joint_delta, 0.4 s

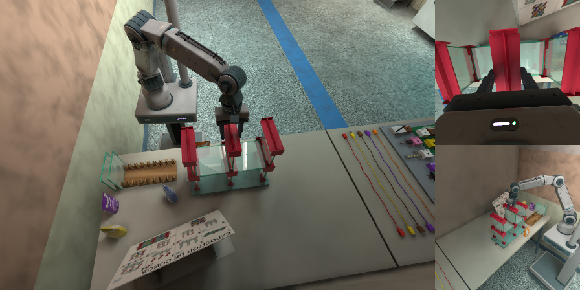R joints -24 26 30 81 -23 69 52, 483 385 1209, 21 2 -98, 10 -99 0, 55. Torso joints 595. Base. Camera 907 322 1825, -53 1 -85, 4 100 -1

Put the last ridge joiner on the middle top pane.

R503501502509504490496490 B500500500
